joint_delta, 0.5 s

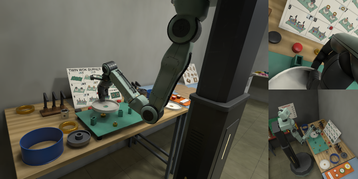R joints -18 7 121 -17 -103 30, 533 104 100, -12 5 -99, 93 -33 -14, 0, tips 22 47 127, 25 63 130, 8 54 76, -13 51 68. Torso joints 632. Base. Camera -289 588 503, 70 -65 -30, -65 -75 10

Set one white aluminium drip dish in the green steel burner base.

R482496469494525524500t504521487i505479484m500499501r500499500 B500500500
